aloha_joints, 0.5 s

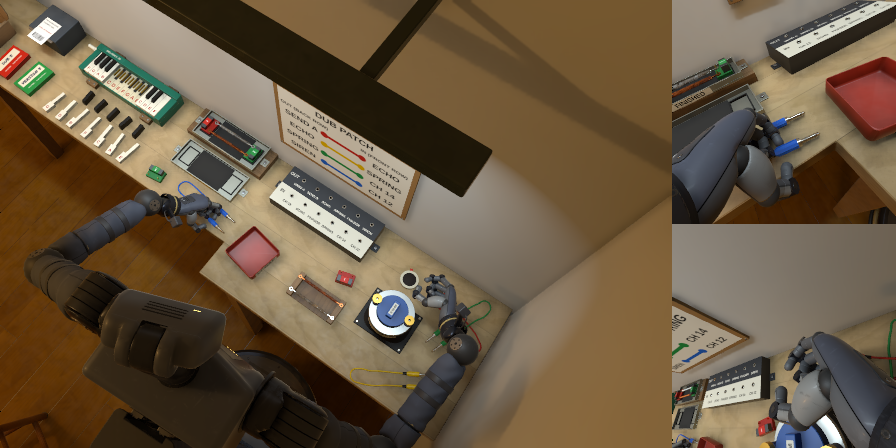R joints 5 33 10 91 82 -64 37, 536 -300 174, 11 94 -33, 90 -23 -36, 13, tips 17 27 106, 17 67 107, 6 44 74, -10 40 66, -21 39 60. L joints -4 53 -20 90 85 -37 -17, 436 323 -3, -10 -37 -92, -96 27 0, 13, tips 17 -27 106, 17 -67 108, 6 -43 75, -10 -40 66, -21 -39 60. Torso joints 840. Base. Camera 53 -301 1647, 32 17 -93, 51 -86 2
[-0.071, 0.926, -0.342, 1.576, 1.476, -0.650, -0.293, 0.13, 0.017, -0.027, 0.106, 0.017, -0.067, 0.108, 0.006, -0.043, 0.075, -0.010, -0.040, 0.066, -0.021, -0.039, 0.060, 0.082, 0.580, 0.180, 1.596, 1.432, -1.126, 0.648, 0.13, 0.017, 0.027, 0.106, 0.017, 0.067, 0.107, 0.006, 0.044, 0.074, -0.010, 0.040, 0.066, -0.021, 0.039, 0.060, 0.840, 0.000, 0.000, 0.000]

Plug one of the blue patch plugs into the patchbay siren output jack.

[-0.076, 0.923, -0.341, 1.568, 1.484, -0.647, -0.307, 0.13, 0.017, -0.027, 0.106, 0.017, -0.067, 0.108, 0.006, -0.043, 0.075, -0.010, -0.040, 0.065, -0.021, -0.038, 0.060, 0.083, 0.580, 0.179, 1.596, 1.430, -1.125, 0.650, 0.13, 0.017, 0.027, 0.106, 0.017, 0.067, 0.107, 0.006, 0.044, 0.075, -0.010, 0.040, 0.066, -0.021, 0.040, 0.060, 0.840, 0.000, 0.000, 0.000]
